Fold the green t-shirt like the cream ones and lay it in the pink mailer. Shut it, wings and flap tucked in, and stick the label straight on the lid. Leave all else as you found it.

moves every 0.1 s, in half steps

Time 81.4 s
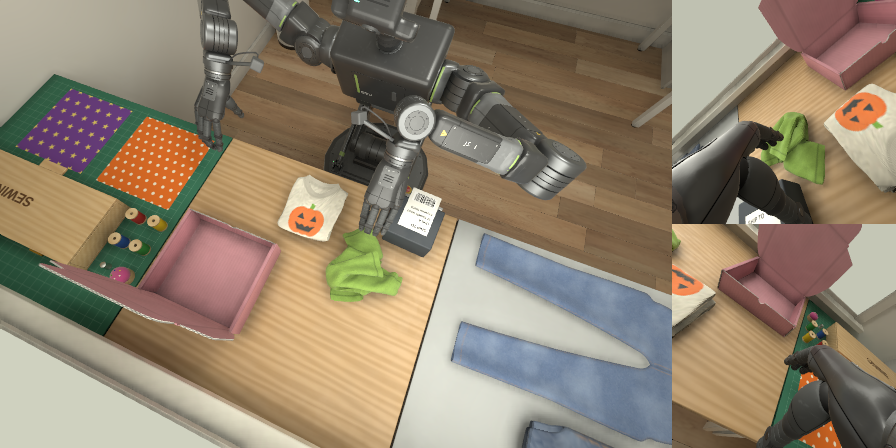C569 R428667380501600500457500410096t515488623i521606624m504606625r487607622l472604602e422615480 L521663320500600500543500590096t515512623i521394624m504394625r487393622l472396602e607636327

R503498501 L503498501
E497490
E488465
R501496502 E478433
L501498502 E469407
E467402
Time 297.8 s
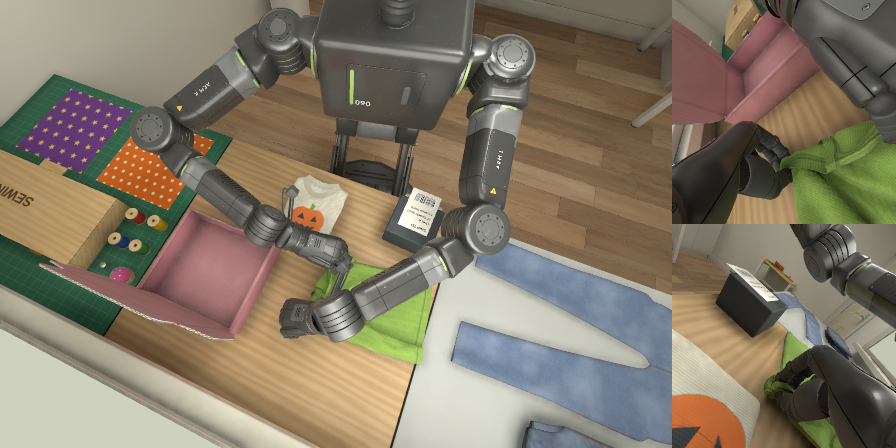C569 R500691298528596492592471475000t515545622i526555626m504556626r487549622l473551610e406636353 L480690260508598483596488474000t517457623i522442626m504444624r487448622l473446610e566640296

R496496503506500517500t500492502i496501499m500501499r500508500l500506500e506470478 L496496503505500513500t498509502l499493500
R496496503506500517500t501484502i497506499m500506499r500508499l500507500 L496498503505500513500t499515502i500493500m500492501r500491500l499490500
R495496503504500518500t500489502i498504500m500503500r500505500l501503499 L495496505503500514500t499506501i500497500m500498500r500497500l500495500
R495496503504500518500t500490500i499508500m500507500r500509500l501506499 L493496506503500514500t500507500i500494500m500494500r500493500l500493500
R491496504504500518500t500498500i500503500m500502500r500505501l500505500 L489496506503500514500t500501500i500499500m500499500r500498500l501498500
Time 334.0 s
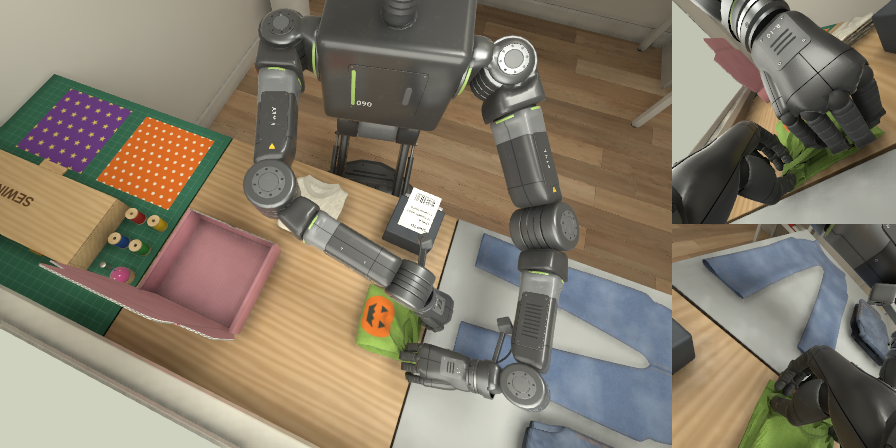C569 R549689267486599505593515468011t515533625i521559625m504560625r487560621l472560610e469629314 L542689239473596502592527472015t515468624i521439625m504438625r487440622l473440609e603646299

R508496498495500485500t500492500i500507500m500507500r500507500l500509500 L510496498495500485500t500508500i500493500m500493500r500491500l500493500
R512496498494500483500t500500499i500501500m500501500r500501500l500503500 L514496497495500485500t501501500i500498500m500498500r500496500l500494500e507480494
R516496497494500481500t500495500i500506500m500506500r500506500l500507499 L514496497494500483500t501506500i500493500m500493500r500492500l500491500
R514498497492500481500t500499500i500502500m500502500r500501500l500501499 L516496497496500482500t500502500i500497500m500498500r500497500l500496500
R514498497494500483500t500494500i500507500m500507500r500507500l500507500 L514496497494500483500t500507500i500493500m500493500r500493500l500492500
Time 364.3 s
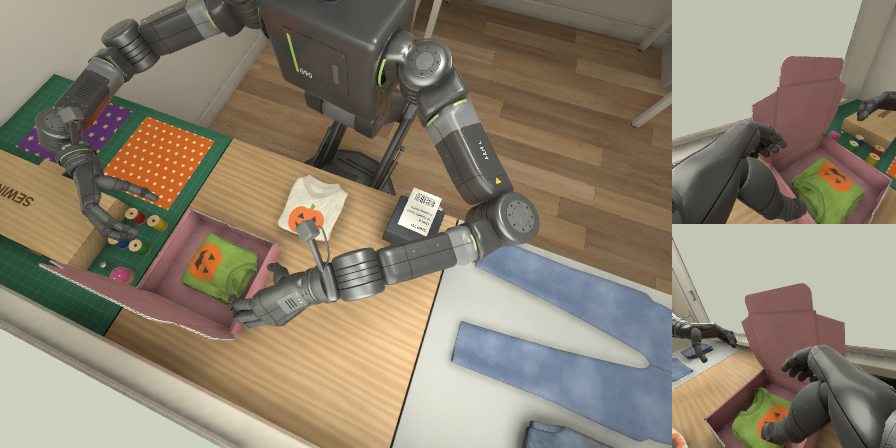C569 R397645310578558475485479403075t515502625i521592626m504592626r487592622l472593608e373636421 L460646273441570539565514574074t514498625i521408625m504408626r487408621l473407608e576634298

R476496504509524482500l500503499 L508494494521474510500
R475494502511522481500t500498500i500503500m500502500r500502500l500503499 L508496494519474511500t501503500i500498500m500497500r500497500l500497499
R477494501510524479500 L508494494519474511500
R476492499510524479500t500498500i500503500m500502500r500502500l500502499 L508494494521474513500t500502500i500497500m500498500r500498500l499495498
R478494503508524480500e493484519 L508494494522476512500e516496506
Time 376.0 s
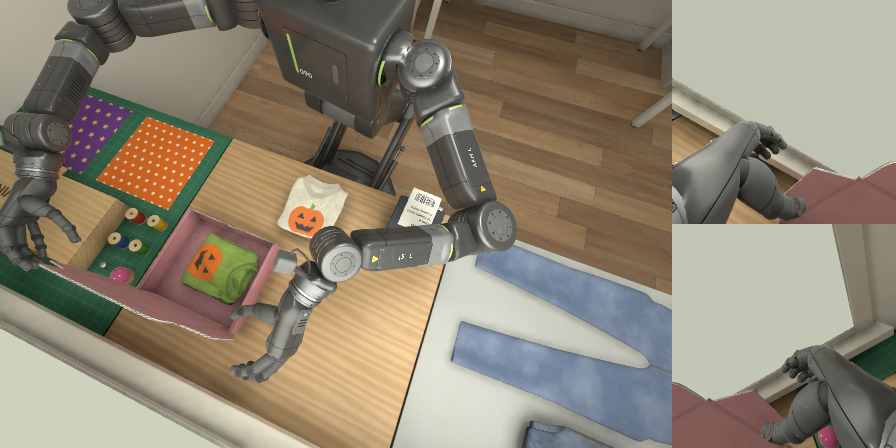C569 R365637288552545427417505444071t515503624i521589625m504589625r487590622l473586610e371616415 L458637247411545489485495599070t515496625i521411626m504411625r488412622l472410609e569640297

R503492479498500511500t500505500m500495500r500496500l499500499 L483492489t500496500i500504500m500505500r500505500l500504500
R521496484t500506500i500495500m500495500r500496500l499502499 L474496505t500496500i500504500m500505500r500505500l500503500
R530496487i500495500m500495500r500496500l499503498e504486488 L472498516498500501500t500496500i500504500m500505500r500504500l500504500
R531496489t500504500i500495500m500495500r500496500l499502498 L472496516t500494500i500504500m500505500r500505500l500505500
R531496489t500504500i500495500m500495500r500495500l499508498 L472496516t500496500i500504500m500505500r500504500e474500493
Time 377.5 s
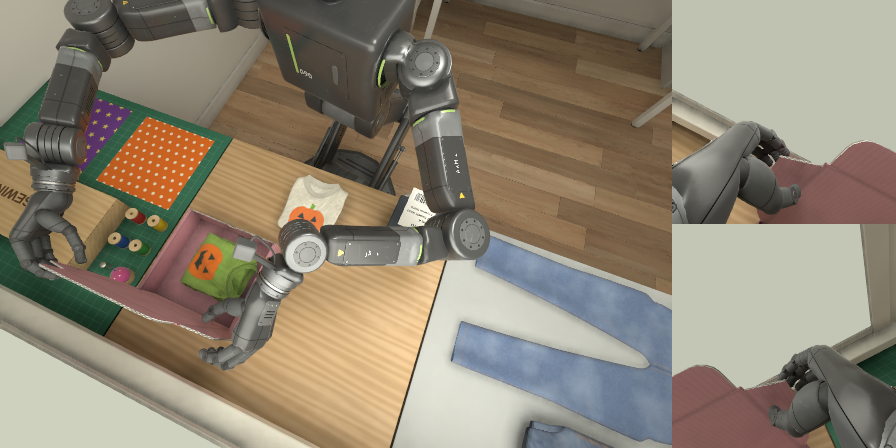C569 R375636281550546427417500444033t515523624i521571625m504572625r487573622l472583609e373614409 L445636250413547487485500599039t515480624i521426626m504426625r488427622l473425609e557641294

R504498502500502500500t500499501i500500501 L499498503500498500500t500498500i500503500m500502500r500502500l500501500
R506498501t500503500i500497500m500496500r500496500l500491500 Lt500496500i500505500m500505500r500504500l500504500
Ri500495500m500495500r500494500l500488500 L499498506t500497500r500505500l500504500
R504498499500502500500t500505500i500494500r500494500l500488500 L499496503500498500500t500496500i500505500m500505500
R504498502i500495500m500495500r500494500l500490500 L499496503t500496500i501505500m500505500r500505500l500505500
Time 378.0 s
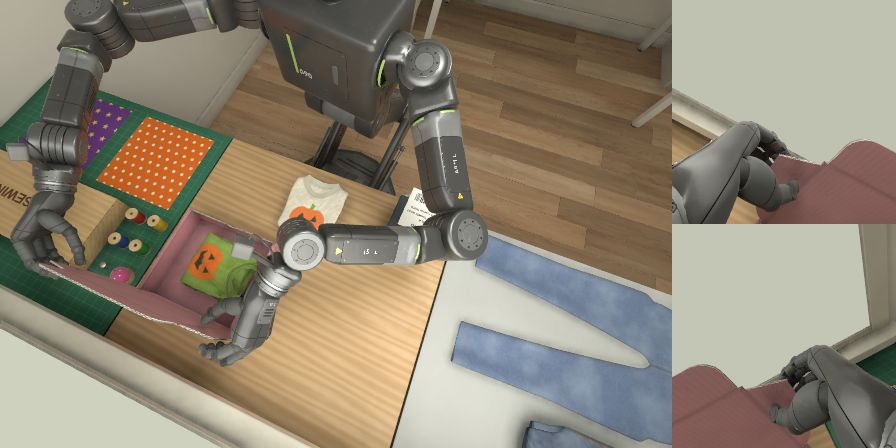C569 R376636281549546426417500445025t515527624i521565625m504567625r487566622l472568609e373615409 L444636250413547486484500599027t515475624i521433625m504432625r488433622l473430609e556641294

R504498502501504502500t500503500i500496500m500495500l500495500 L499496503500496500500t500496500i501505500m500505500r500505500l500505500
R503498505t500504500i500495500m500495500r500494499l500495500 L502498506t500496500i500505500m500505500r500505500l500505500
R505496504498504501500t500504500i500496500m500495500 L502498506500496500500t500496500i500505500m500505500r500505500l500505500
R503498505498504501500t500504500i500495500m500495500r500494500l500495500 L503498505500496500500t500496500i500505500m500505500r500505500l500505500
R503496505500504500500t500505500i500496500m500495500r500501500 L502498503500496500500t500496500i500505500m500505500r500504500l500505500
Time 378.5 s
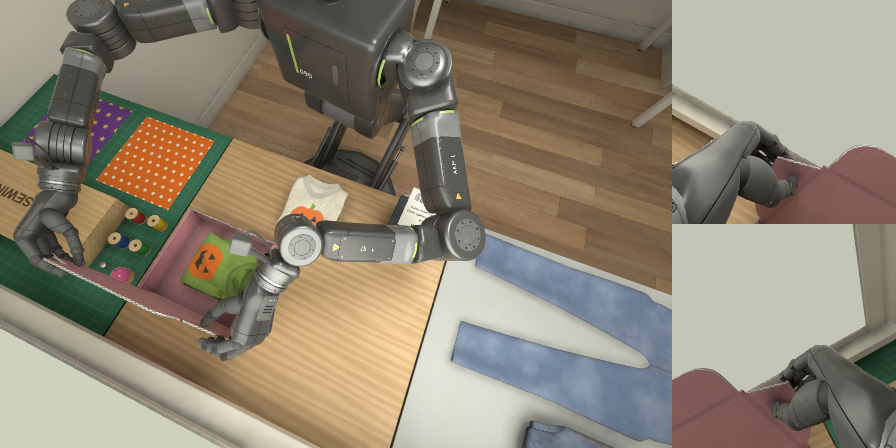C569 R376636281546547425415500447013t515531625i521559626m504559625r487560622l472561609e373616409 L445636251413547483481500598014t515470624i521440625m504440625r488440622l473438609e555642294

R502496503500504500500t500499500i500494500m500495500r500501500l500495500 L501498504500496500500t500501500i500505500m500505500r500500499l500506500
R502498503500504500500i500494500m500495500l500494500 L501498504500496500500i500505500m500505500r500500499l500506500
R502498503500504500500i500494500m500495500l500494500 L502498506500496500500i500506500m500505500l500506500
R503498505t500503500i500498500m500499500r500499500 Li500506500m500505500
R505498504500504500500t500508498i500497498m500500499r500498499l500496500 L502498503500496500500t500495499i500502499m500500499l500504500
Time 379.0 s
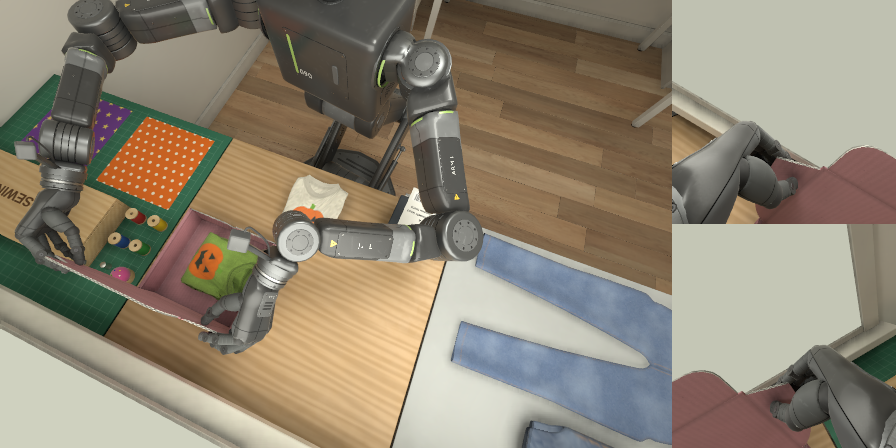C569 R376636282544547424414500450008t515530625i521552626m504554626r487562622l472553609e373617409 L445636251414547481478500598008t515471624i521448626m504448626r488439621l473446610e554642294

R505498504t501513497i500496498m500499499 L502498503t501491498i499502498m500500499
R502498503500504500500i500496498m500497498r500498499 L501498504500496500500t501488497i499504497m500500499
Rm500496498l500498500 L501498504
R502496503500504500500m500495498 L502498503500496500500t501491498i500502499m500504499r500501500l500502500
Lr500502499
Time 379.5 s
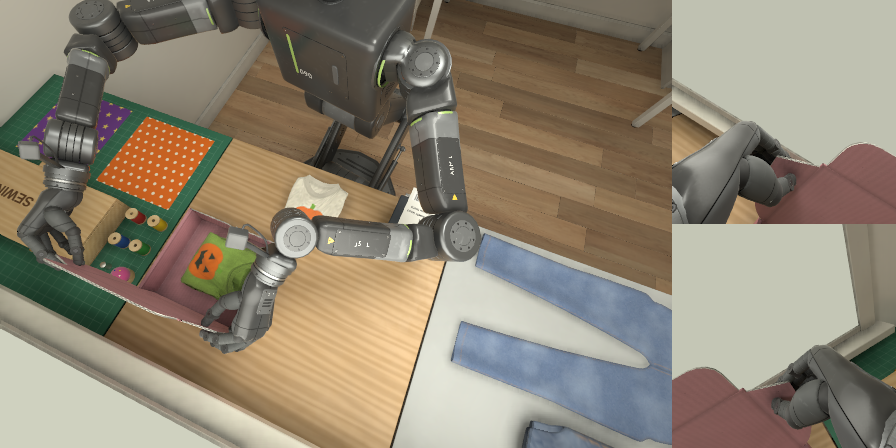C569 R377636282542547423412500452003t515534624i521550624m504554625r487561621l472550610e373617410 L445636252414547479476500597003t515466624i521450624m504446625r488439622l473449610e553643294

R503496505500504500500r501498499 L502498503500496500500m500505498
L503498505r500503499
R502498503500504500500 L502498503500496500500r500502499
Lm500505498
L501498502
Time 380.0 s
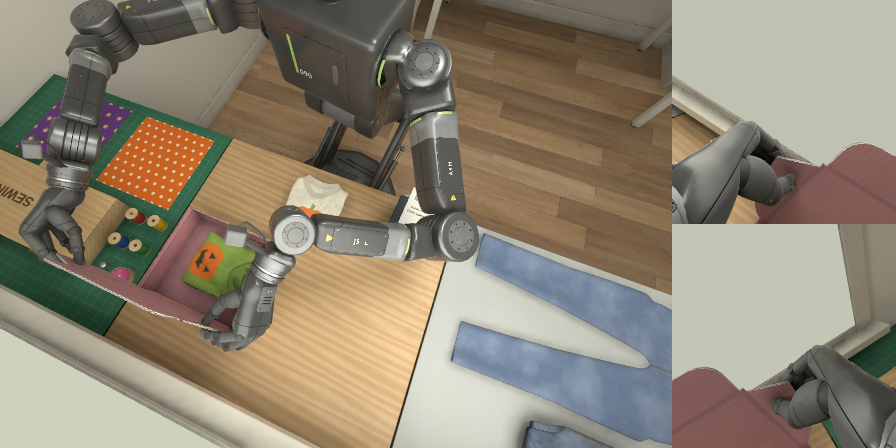C569 R377636282541547422411500454003t515534624i521550624m503554625r488561621l472550610e373618410 L445636252415547477474500596002t515466624i521450624m504447625r487439621l473450610e552643294

hold
hold
R505498504500508500500 L501498504500492500500
R506498506500516500500 L501498509500484500500
R509498506500520500500 L501498512500480500500
R509496506500522500500e503506491 L499498510500478500500e470500498
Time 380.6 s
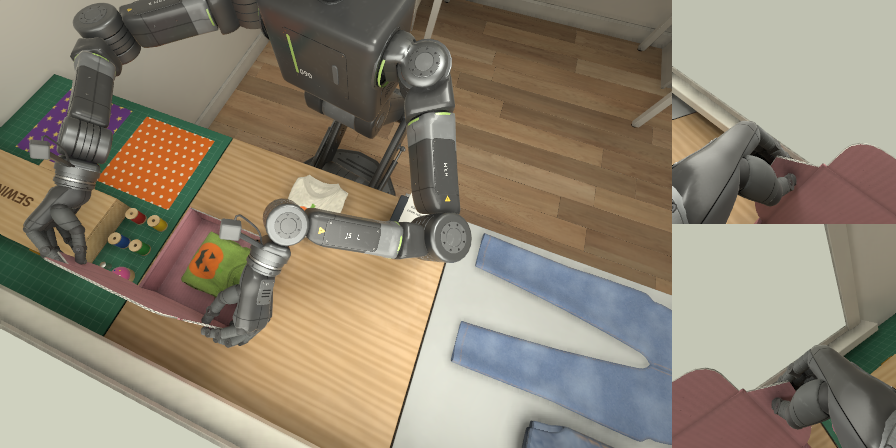C569 R377636283533547418407500463003t515534624i521550624m503554625r488561621l472550610e373620409 L445636253418547469465500594002t515466624i521450624m504447625r487439621l473450610e549644294

R512496507500520500500 L498498511500480500500t500492498i500501500m500505497
R514496507500520500500 L497498514500480500500
R514498507499518498500 L497498517500482500500
R516496506497518499500 L497498517500482500500
R518496505498516501500t502509498i499499500r500498499 L495498518500484500500
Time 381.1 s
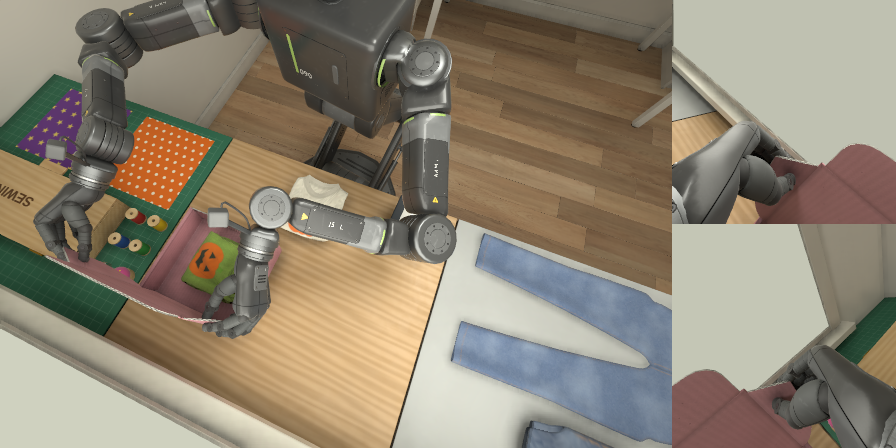C569 R379636284520546414402500478003t514535624i521550625m503554625r488562621l472550610e374621407 L445636255424547456450500587002t514465624i521449625m503446625r487439621l473450610e542644294

R519496504500512500500 L494498516500486500500
R519496504500510500500 L492498517500490500500m501507496
R519496504500510500500 L492498517500490500500
R521496503500508500500t503507498i500496499m501494497r500499500 L489498517
R522496500500506500500 L491498516500494500500
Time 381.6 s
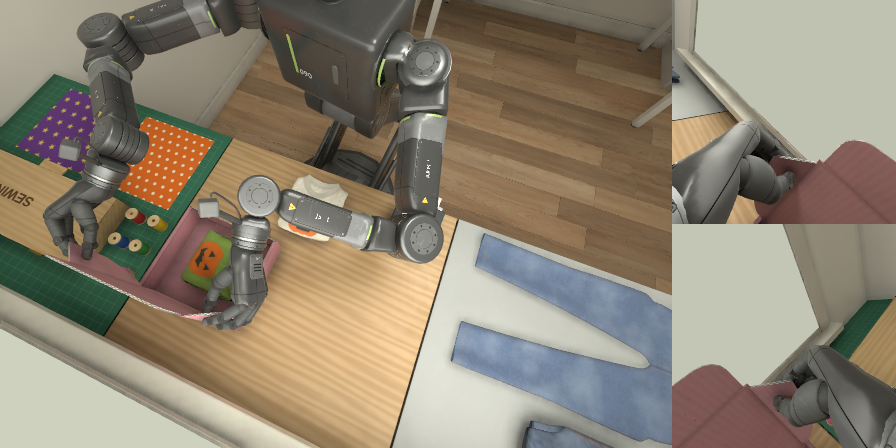C569 R380636286512547413401500486001t514538623i521552626m503555626r488562621l472550610e375622405 L445636257428547450443501582001t514463623i521449625m504446625r487439621l473450610e536645295

R522496500500504500500 L490498514501496502500
R522498500500504500500 L490498514501496502500
L491498511
hold
Rt503503499m501492496 Lt502497499m501509496r500501500
Ri500493497m501491496r500501500
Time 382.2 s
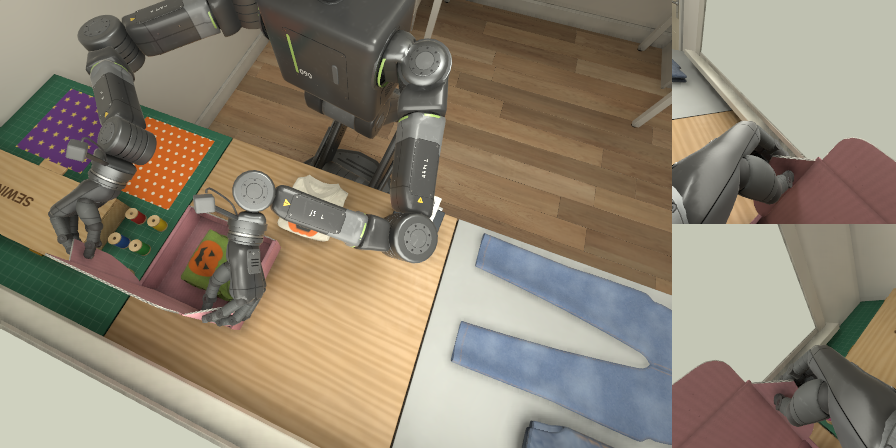C569 R382636286509547412400500490000t515540623i521553626m504556626r488562621l472550610e375622404 L444636259429547447440500580000t514461623i521448625m504445625r487439621l473450610e534645295

hold
R512496499t501502500i500497499m500496498r500501500 L494496509t501499500i500502499m500504498
R513496506t499500500i499500500m499500500r500499500 L496496515t500500501i500501500m499500500r500500499
R514496510t500499500i499502500m500501500r500501500l500502500 L498498518t500501500i500499500m500499500r500499500l500499500
R511498512t500498500i499502500m500501500r500501500l500503500e497494507 L501498519t500502500i500498500m500499500r500499500l500498500
R507498514t501500500i500501500m500499500r500499500l500501500 L503498515t500500499i500500499m501501499r500501500l500499500
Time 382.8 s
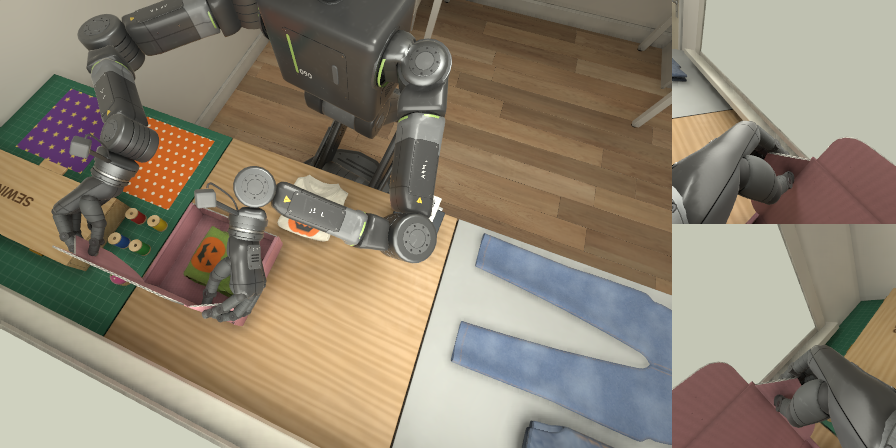C569 R383636288509547412401500489003t514538623i521555626m504558626r487565622l472551609e375622405 L444636261429547448441500581003t513463623i521447625m503443626r487436622l473449610e533646296

R506496516t501499500m500500499r500499500l500501500 L503498515t501500500i500499500m500500499r500501499l500499500
R508498512t501494500i500506500m500506499r500504499l500506500 L501498516t501505500i500494500m500495499r500497499l500495500
R513498508t502491501i500510499m500507499r500506499l499511500 L497498517t502508501i500489500m500493499r500496499l500492500e493496500
R518498505t502491501i500510499m500505500 L494498516t502509501i500490500m500493500r501495500l500488500
R518498505t501494501i500506500m500503500r500504500l500509500 L493498514t501507501r501496500l500493500
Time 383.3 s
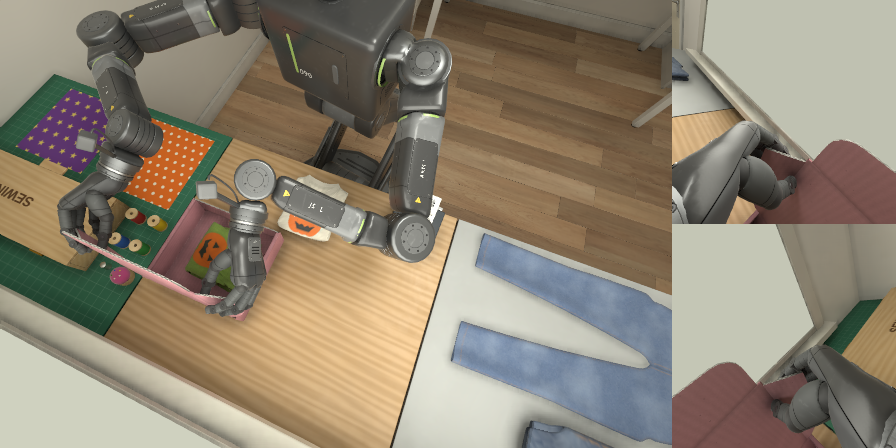C569 R386636290510547412401500489019t515530624i521564625m504564625r487571621l471561610e374622406 L443636265429547448441500581019t515470624i521437625m503436625r487431621l473441610e533645296

R517498503t500496501i500503500m500502500r501505500l501508500 L493498514t500505501i500496501m500497501r501496500l500490500
R517498503t499499500 L493496514t500502500i500498500r500497500
R516496502 L493496512t500499500r500498500
Rt500501500
Ri500499500r500498500 L499498503r500502500
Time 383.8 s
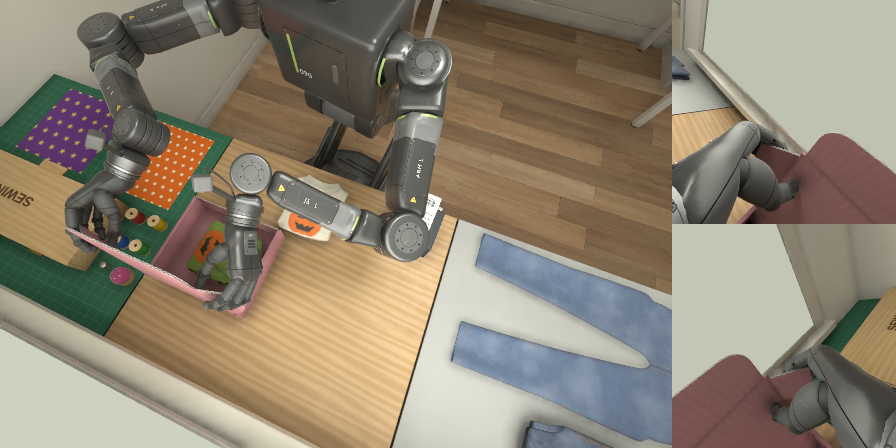C569 R388636291510547412401500489025t515527624i521567625m504567626r488577621l472569609e375622405 L442636267429547448441500581025t515474624i521434625m503433626r488424621l473431610e530646296

Rr499498500 Lr500503500l500499499
Rr499497500 Lr500504500
Lr500505500
R504498502500498500500t500497500i500503500m500502499r500499500l500503500 L502498503t500502500i500498500m501498500r500502500l500496500
R501498504500496500500l501504500 L504498502500502500500
R497498507500494500500t500495500i500504500m500505499r500502500l501506500 L507498503500506500500t500504500i500496500m500496499r500499500l500494500
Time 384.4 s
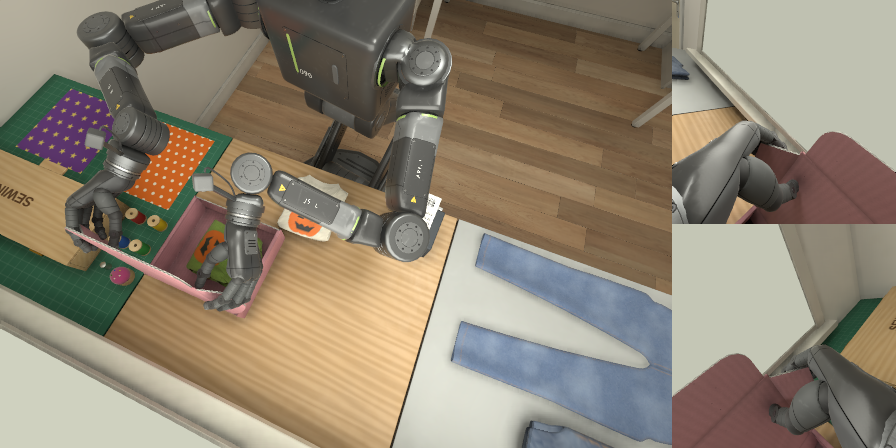C569 R389636291511547412401500488028t515526624i521568625m504568625r487576621l472569609e374622406 L442636267429547448441500581027t515474624i521432625m504432626r488425622l473430609e530646296

R494496506500494500500t500497500i500503500m500504500r500502500l501507499 L508496502500506500500m500497500r500499500l500494500
R493496507500494500500t500496500i500504500m500504501r500504500l501508499 L510496501500506500500t500505500i500495500m500495500r500497500l500492500
R494496506t500497500r500503500l500509499 L507496500498506501500r500497500l500492500
R496496508500494500500t500495500i500505500m500504500r500505500l500508499 L507498500498506501500t500505500i500495500m500495500r500495500l501491500
R496496508500494500500m500503500r500504500l500507500 L510498501500506500500i500497500m500497500l501491500
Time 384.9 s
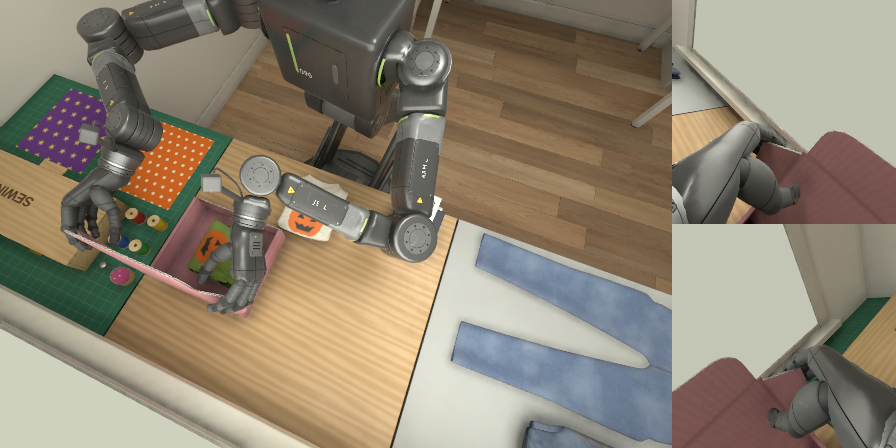C569 R387636292516547413402500482040t515519624i521575625m504575625r488583622l473578608e373622409 L443636268425547453446500584041t515481624i521425625m504425625r488418622l473424609e534646296

R494496509498494501500t500496500i500505500m500504500r500505500l501506500 L510496501500506500500t500505500i500496500m500496500r500496500l500487499
R496496508498494501500t500497500m500503500r500503500l500504500 L508496502500506500500i500497500m500497500l500488499
R492496510500490500500t500495500i500504500m500505500r500503500l500501501 L514494500500508500500t500505500i500495500m500495500r499497499l500487499
R485494517500486500500i500503500r500501500 L524492501499514498500i499496500l500487498
R481492522500482500500t500495500i500504500m500504500r500501500l500501501 L532492501497518499500t500505500i499495500m500496500r500498500l501486498e560492493
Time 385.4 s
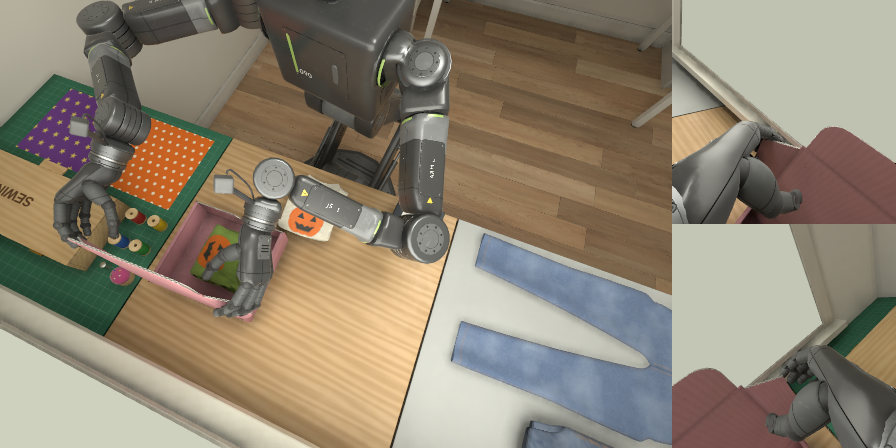C569 R384635295523547415403500474052t515513624i521580625m504581625r487587622l473584609e372622415 L446635268422547459454500589054t515487624i521416625m504419625r487409621l472417609e540646295

R478492524500480500500i500503500m500503500l500502500e489484548 L535492498497520499500m500497500l501487497
R478490524500478500500t500495500i500504500m500504500r500502500l500504500 L535490498498520501500t501505500i499497500m500495500r500499501l502487497
R477492523501478502500i500504500m500504500r500501500l500502500 L537490497498522501500l501486495
R478492524501480502500t501496500i500504500m500504500r500503500l500504500 L535492498497522499500t500505500i500497500m500495499r500500501l501484494
R478492524500480500500t501496500i500504500m500504500r500501500l500501500 L535490498499520498500m500496499r501502500l501484493
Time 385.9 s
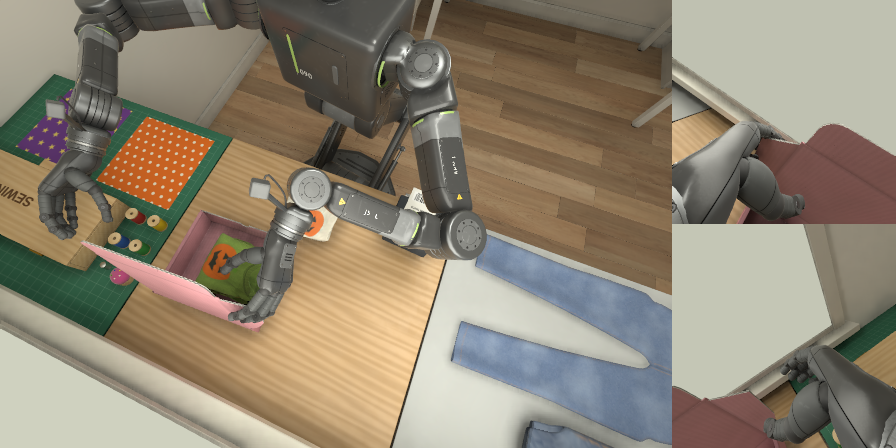C569 R379634301537547420409500458064t515508624i521586625m504586625r487590622l472589609e370618426 L454634268416547474470500595068t515493624i521409625m504411625r487402621l471411609e557644295

R482492524500480493500t500496500i500504500m500504500r500502500l500504499 L533492502502520503500t500504500i500498500m500495499r501502501l501484493
R488494525500480486500t500497500 L529492507509518511500r500504501l502485493
R494494528500482478500t500497500i500503500m500503500r500502500l500503499 L525494512516518516500t500503500i500499500m499497500r500504501l502485493
R499494527499482474500 L523494516517516518500i500500501r500506501
R499494527500482471500t500497500i500503500m500503500r500503500l500503499 L523494516518518519500t500503500i500498501m499499501r500507502l502487493e558488519
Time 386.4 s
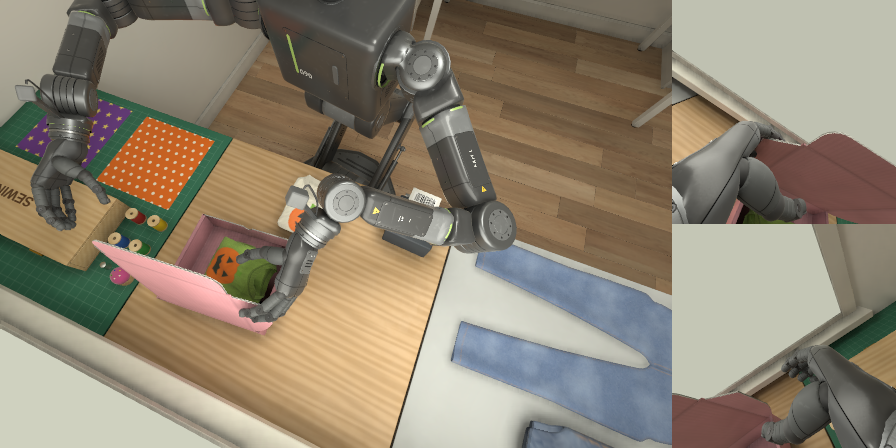C569 R378633307556539427418513444073t515503624i521591625m504591625r487592622l472593608e369615434 L460632271409539491485487598077t515497624i521407625m504404625r488396620l471404606e571643298

R498494526499484474500t500497500r500502500 L521494517518518519500
R499494527499484474500t500496500i500503500m500503500r500503500l500503499 L522494514519518518500t500503500i500499500m500500501l502488493
R501496526501482473500 L521496517519518518500m500502500r499510503
R501494526500482471500t500497500i500503500m500503500r500503500l500502499 L523496516519516518500t500503500i500499500m501501500r498510503
R501494526498482472500 L523496516519516518500m501502500r498511503
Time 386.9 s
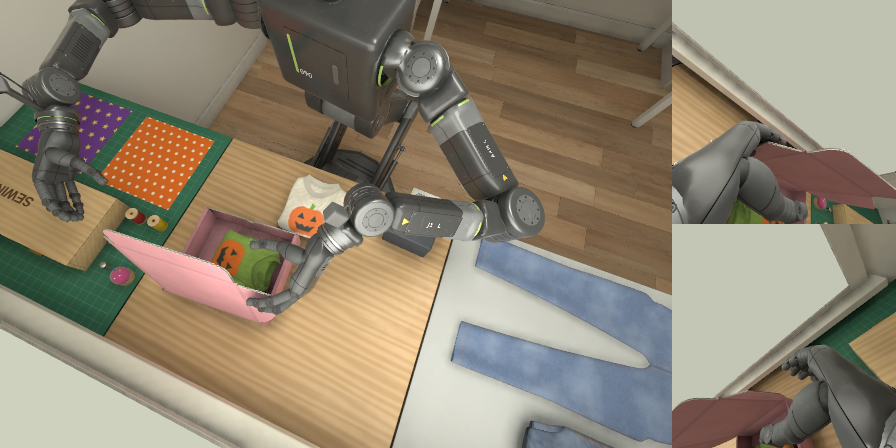C569 R377631313573524436432530434082t515498624i521595625m504595625r487596622l472596607e370618438 L465631275404524510502470595083t515502624i521405626m504402625r489394620l471401605e583640303

R500494522498486479500 L518494512514514514500r498512503
R502496513499490488500 Lm500503500r498513503
Lr498514503l503492495
Lr498515503
Lr498515503l504493496
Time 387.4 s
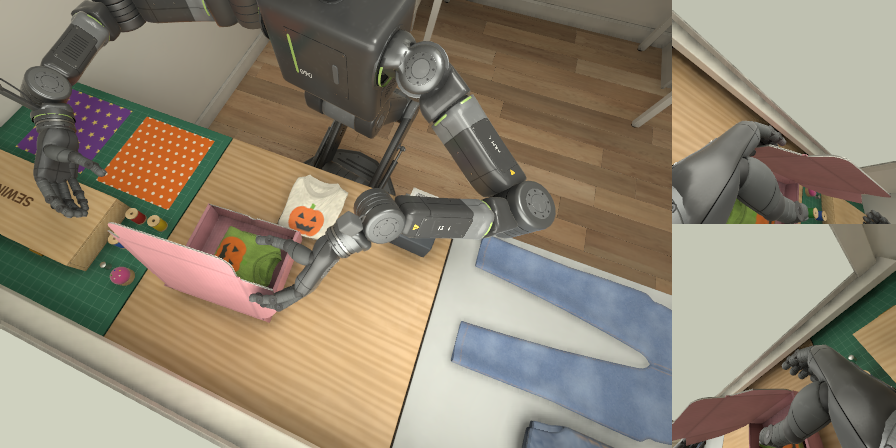C569 R377631315578518440438535430083t515497624i521596625m504596625r487596622l473595607e370621439 L466630276403519516508465593083t515502624i521404626m504404625r488395621l471401605e588638305

L502498503r498516503l504494496
Lm500502499l505494496
Lm500500499r498515502l504493496
Lm500499500r497514501l503490495
Ll506495497
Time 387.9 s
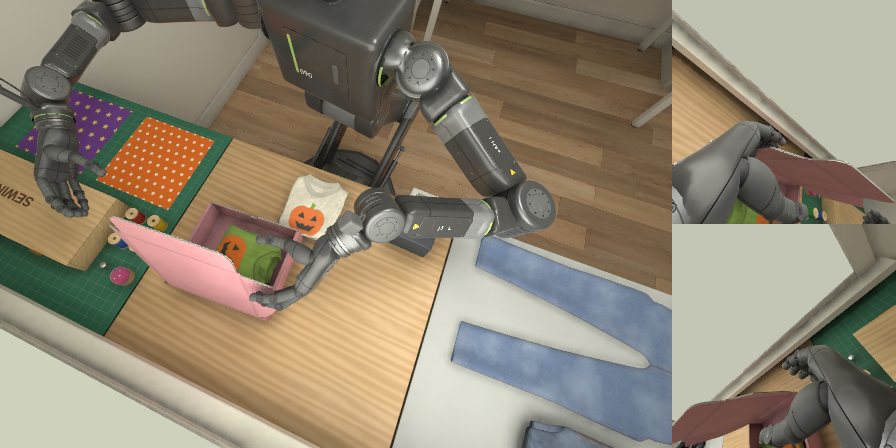C569 R378631315578518440438535430083t515497624i521596625m504596625r487596622l473595607e370621439 L466630276403519516508466593083t515502624i521404626m504404625r488398622l471403606e588638306

Ll505494497
Ll506495497
Ll505495497
Ll506497498
Ll505496498
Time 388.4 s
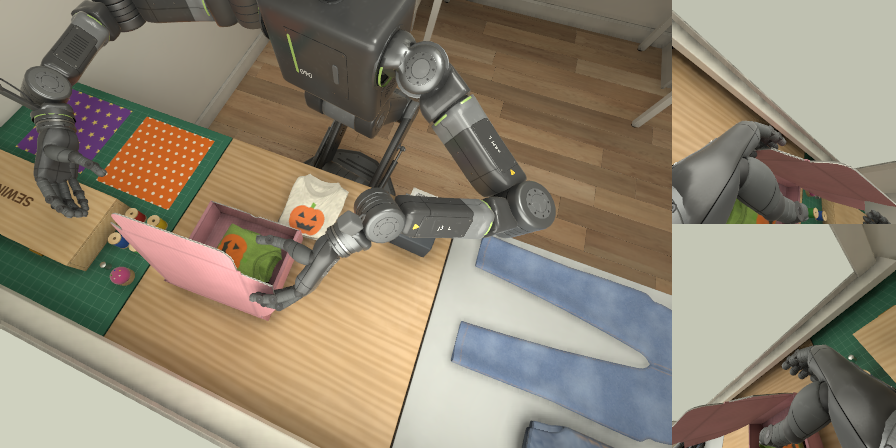C569 R378631315578518440438535430083t515497624i521596625m504596625r487596622l473595607e370621439 L466630276403519516508466594083t515502624i521404626m504404625r488401622l471406607e588638306

Lr497511501
Lr497510501l505497499
Ll506498499
Lr497509501
Lr496508500l505498499
R501498502498500501500t500501500i500499500m500499500r500499500l500501499 Lr496507500l504497499
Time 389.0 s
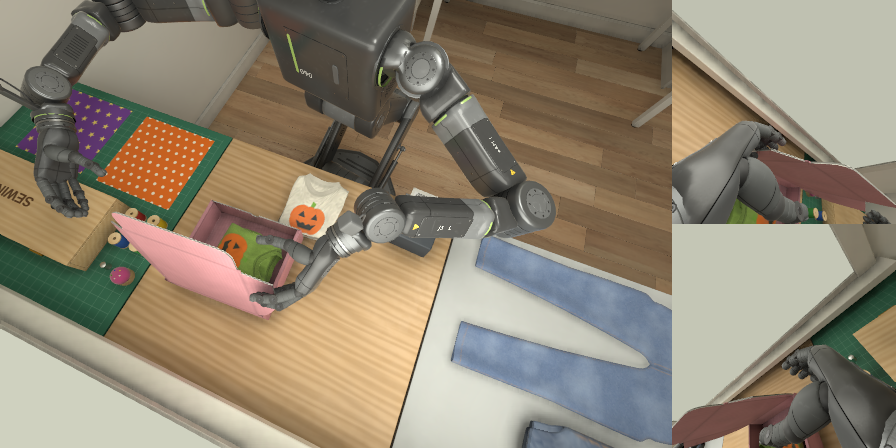C569 R378631315578518440438535430083t515497624i521596625m504596625r487596622l473595607e370621439 L466630276403519516508466594083t515502624i521404626m504404625r488402622l472408608e588638306

R506502506494492509500t500504500i500498500 Lr497506500l504496498
R513508508488482518500t500501500i500499500l499501500 Lr497505500
R518514509485474524500t500502500i500499500m500499500r500498500l499502499 Ll504496498
R520516508483470525500t500506500i500496500m500497500r500497500l499501500 Lr498504501
R520514508483470525500t500501500i500499500m500499500 Lr498504501l503495498
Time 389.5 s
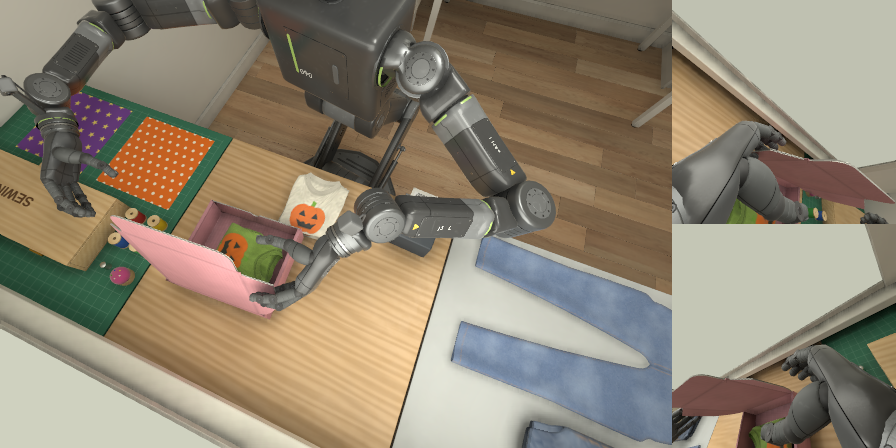C569 R381634317584526452447517417075t515503625i521592625m504593625r487594622l472595607e370626438 L466630276403519516509466594083t515502624i521404626m504404625r486401622l472410609e588638306

R518514509482472527500t500506500i500497500m500498500r500498500l500499501 Lr498503501l502493498
R519514511483472528500t500499500i500499500 Ll502493497
R521516510483470528500t500501500m500498500r500499500e502514482 Lr499504501l501492497
R521514510483470528500t500499500i500499500m500498500r500498500l500499500 Ll501492497
R521514510482470527500t500501500 Ll500491496
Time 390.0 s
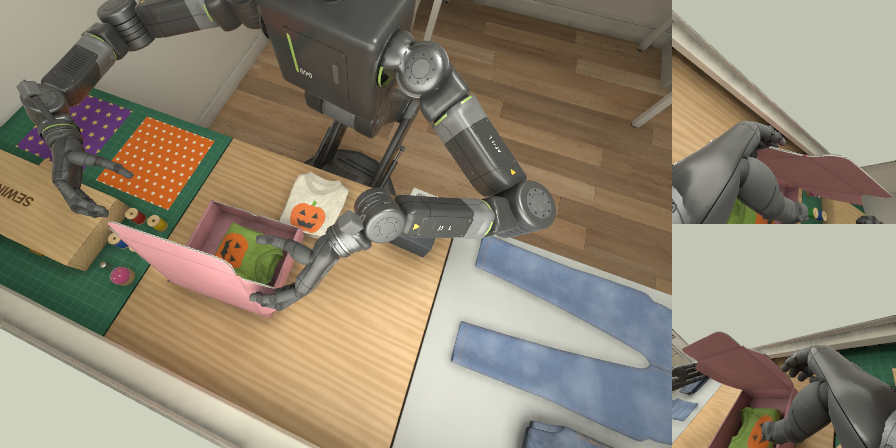C569 R385638320586539466465496406072t515504625i521591625m504591625r487592622l473591608e371631434 L466630276403519516509466594083t515502624i521404626m504404625r486398622l471406608e588638306

R521514510483472525500t500502500i500499500r500498500 Lr500506501l500491496
R521516510483472525500t500500499m500499500l499501500
R521514510483472528500t500502500i500499500r500498500 Ll500492496
R521514510483472528500t500509500i500494500m500497500r500497500l499501500 Lr501508502
R521512510483470528500t500502500i500497500m500497500 Lr501509502
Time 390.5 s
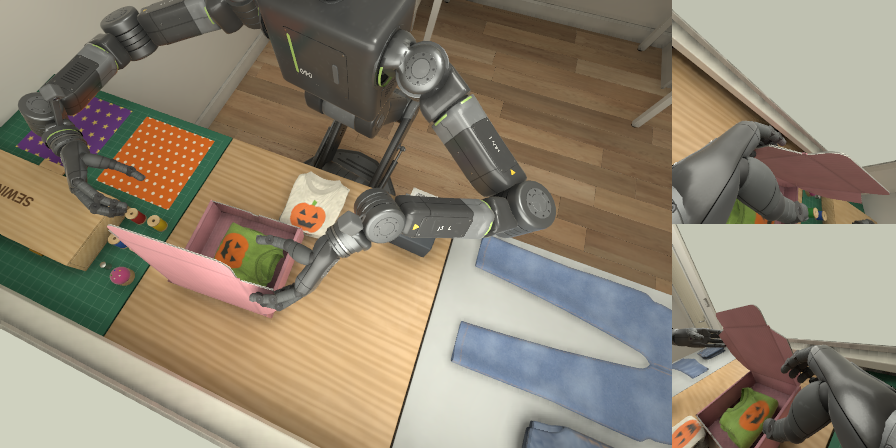C569 R390643323581556481494475403063t515509624i521587625m504589625r487588622l472590609e371634429 L466631276403519516509466593083t515502624i521404626m504404625r487396621l470403606e588638306

R521514510483470525500t500505500i500498500r500497500l500498500 Lr501510502l501493496
R521514510483472525500t500498500i500499500m500497500
R522516512483472525500t500501500m500498500l501500500 Lr500511502l502493496
R522518507484472527500t500502500m500499500r500498500l500499500
R523522499484472527500t500507500i500497500m500499500r500497500l500497500 Ll501492496
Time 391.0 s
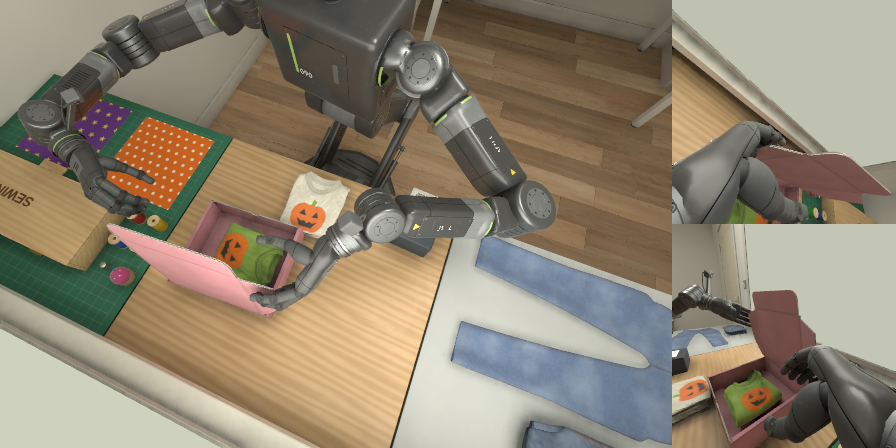C569 R395648325570571491524465410060t515511624i521585625m504586625r488585622l473587610e372636424 L466630276403519516508466593083t515502624i521404626m504404625r488397621l471405607e588638306

R523522494483474525500t500501500m500497500e503500469 Lr500511501l501491496
R523524492485474524500t500505500i500497500r500497500l500497500e504500471
R522524493485474524500t500499500i500499500m500499500r500499500l500499500e504500471 Ll501491496
R524524493485474524500t500501500i500499500m500499500r500497500l500497500 Lr500512502
R523524494485474524500t500507499i500495500m500497500
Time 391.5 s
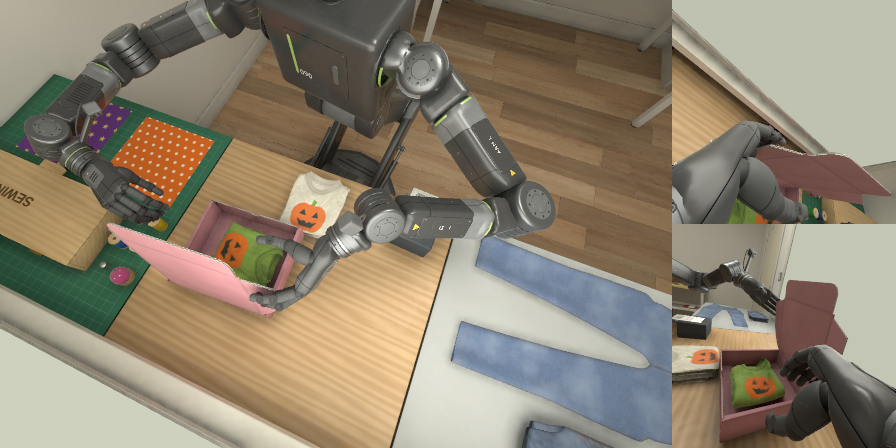C569 R400655323556583495550461423053t515514624i521582625m504583625r488581622l472582609e373636417 L466631276403519516508465593083t515502624i521404626m504404625r488397621l471403606e588639306

R524526493485474524500t500502500i500496500m500496500r500496500l500498500 Lr499512502l500490495
R524526493483474525500i500499500m500499500l500498500
R524526493485474524500t500505500i500497500m500498500r500497500l500497500 Ll501491496
R523526494485474524500t499500500m500496500 Lr499513502l502494497
R523526494485474524500t500504500m500498500r500497500l500497500 Ll503494497
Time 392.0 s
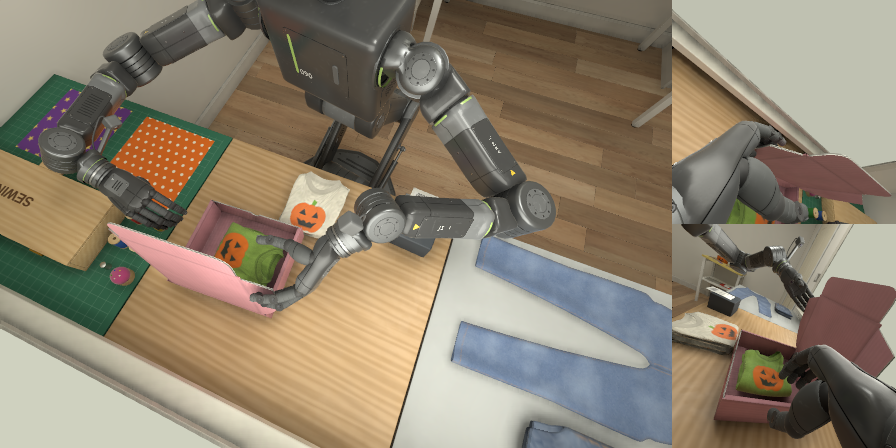C569 R404662321540591494571465440043t515520624i521577625m504579625r488577622l472579609e375638411 L466630276403519516508465593083t515502624i521404626m504404625r488397621l470403606e588638306

R524526496483474525500t500499500m500499500r500499500l501500500 Lr499513502l503495497
R524526496483474525500t500501500i500499500m500499500r500497500l500497500 Lr499513502l504495498
R523526494485474524500t500507499i500495500m500497500 Ll504495498
R523526494485474524500t500501500i500497500m500496500 Ll503494497
R518530495489482517500t500504500i500497500m500498500e506502487 Ll504496498
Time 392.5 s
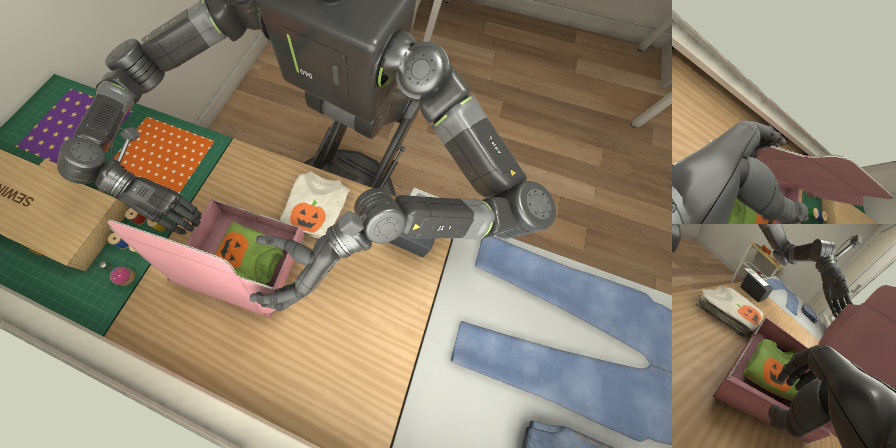C569 R410670319520597488590476463036t515523624i521573625m504575625r488574622l472576609e377639406 L466631276403519516508466593083t515502624i521404626m504404625r488400622l471406607e588638306

R510536501t500497501i500501500m500498500e505508497
R504540502498498501500t500498500e504514499 Lr498510501
R503540501i500501500e506518501
R503540501 Lr498509501l503493497
R504540499 Lr498508501l502493497
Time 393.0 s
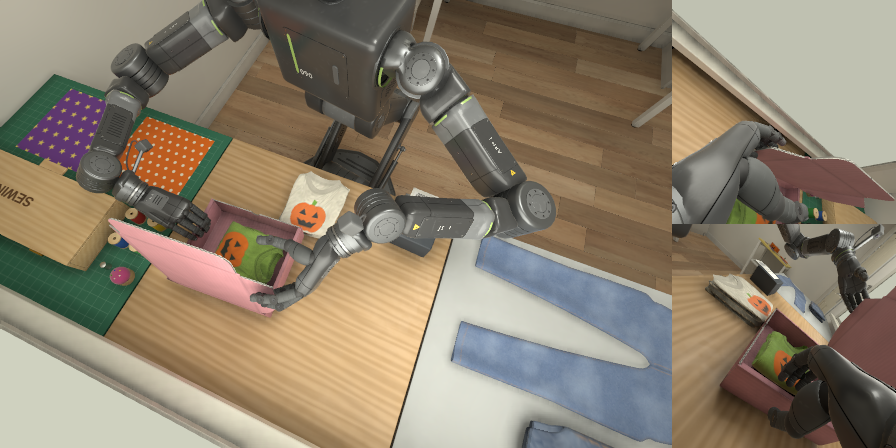C569 R411679318519597487591477466037t515521624i521573626m504573625r488574622l472576609e378642406 L466631276403519516508465593083t515502624i521404626m504404625r488401622l472407608e588638306

R503528501 Ll501492496
R501512502 Ll501491496
Lr498508501
Lr498508501l501491496
Lr498508501
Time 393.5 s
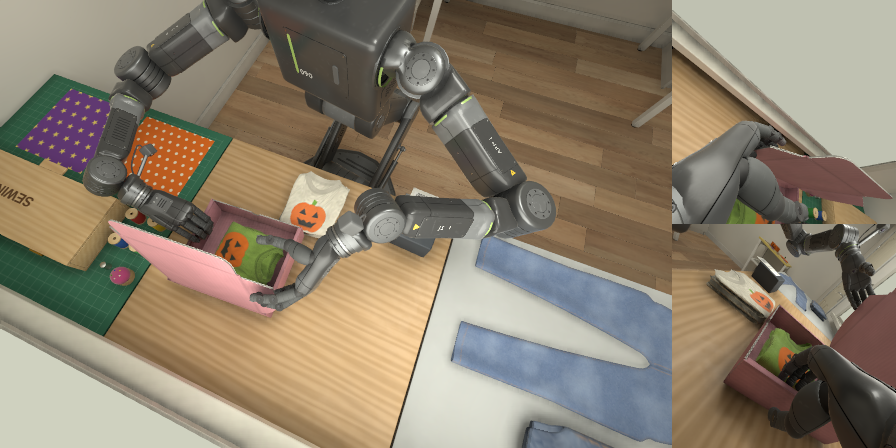C569 R411683318519597487591477465037t515521624i521573626m504573625r488574622l472576609e379644406 L466630276403519516509466593083t515502624i521404626m504404625r487399622l470405607e588638306

Ll501491496
hold
R499498503 Lr499509501
Ll502492496
Ll503493497
R499498503 Lr500510501
Ll504495497
hold
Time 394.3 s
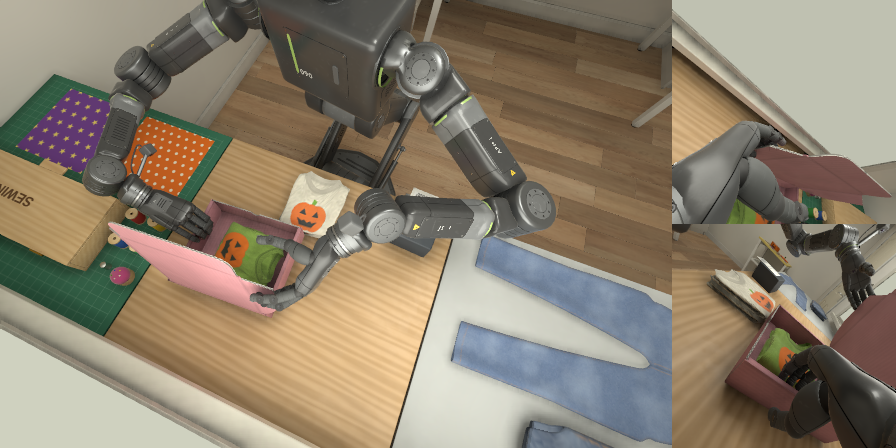C569 R411683318519597487591477465037t515521624i521573626m504573625r488574622l472576609e379644406 L466631276403519516509465593083t515502624i521404626m504404625r487398621l470404607e588638306

Ri500499500r500497500l500497500 Lr499510502
Rt500505500i500497500m500499500 Lr499510502
Rt500500501i500499500m500499500 Ll502492496
Rt500505499i500497499m500498499
Rt500501500i500498500m500499500r500499500l500499500 Ll502491496
Ri500499500r500497500l500498500 Lr499509502
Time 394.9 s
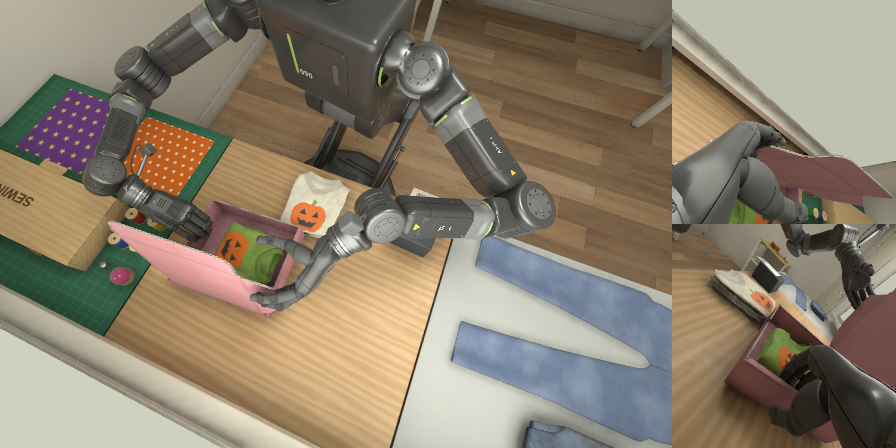C569 R411683318519597487591477465031t515525624i521570625m504572625r488571622l472573609e379644406 L466631276403519516508465593083t515502624i521404626m504404625r488399622l471405607e588638306

Rt500504499i500498500m500499500 Ll501491496
Rt500500501i500499500m500499500r500499500 Ll502493497
Rt500501500r500499500 Ll502493497
Rt500505500i500497500m500498500 Ll502492496
Rt500501500i500499500m500497500 Lr499510501l502492496
Rt500504499i500498500m500499500
